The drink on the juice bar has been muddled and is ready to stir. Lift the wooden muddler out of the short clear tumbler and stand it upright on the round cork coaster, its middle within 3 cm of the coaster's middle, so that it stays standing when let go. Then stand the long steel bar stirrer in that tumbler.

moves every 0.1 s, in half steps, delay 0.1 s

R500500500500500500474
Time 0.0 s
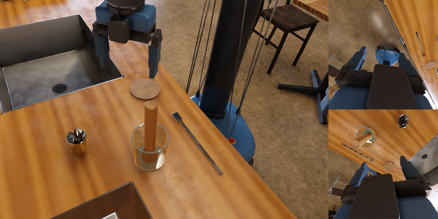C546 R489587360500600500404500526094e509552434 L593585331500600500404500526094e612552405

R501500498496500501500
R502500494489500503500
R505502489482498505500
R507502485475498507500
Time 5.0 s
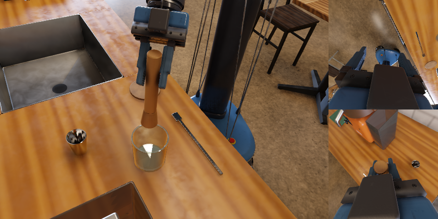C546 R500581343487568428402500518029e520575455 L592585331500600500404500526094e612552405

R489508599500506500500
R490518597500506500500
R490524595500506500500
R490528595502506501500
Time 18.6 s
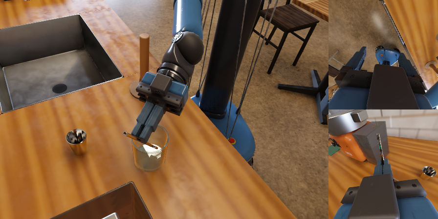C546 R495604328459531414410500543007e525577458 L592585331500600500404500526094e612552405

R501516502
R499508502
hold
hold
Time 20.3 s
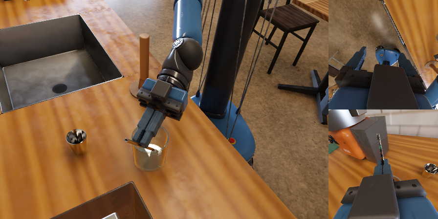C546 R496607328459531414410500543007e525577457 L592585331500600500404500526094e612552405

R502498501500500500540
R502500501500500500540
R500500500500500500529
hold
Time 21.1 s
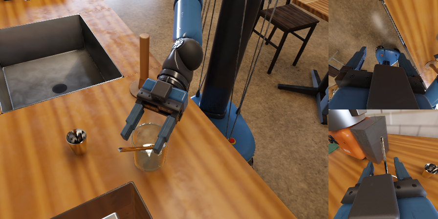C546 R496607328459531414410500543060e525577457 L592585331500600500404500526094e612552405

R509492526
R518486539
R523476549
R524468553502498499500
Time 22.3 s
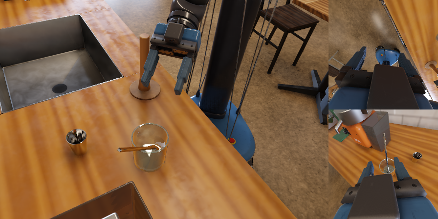C546 R505591352473549417406504534060e526586476 L592585332500600500404500526094e612552405

hold
hold
hold
hold
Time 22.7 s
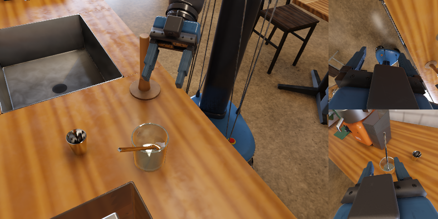C546 R505589353475551418405506532060e526586477 L592585332500600500404500526094e612552405

hold
hold
hold
hold
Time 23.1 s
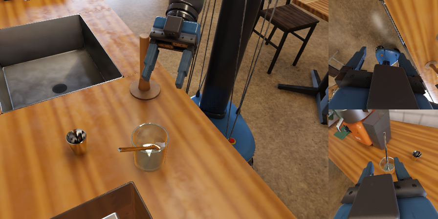C546 R505589353475551418405506532060e526586477 L592585332500600500404500526094e612552405

hold
hold
hold
hold
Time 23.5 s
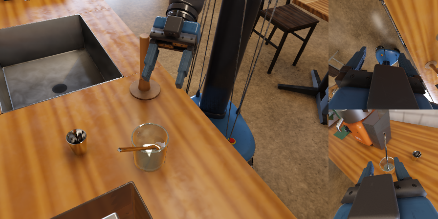C546 R505589353475551418405506532060e526586477 L592585332500600500404500526094e612552405

done
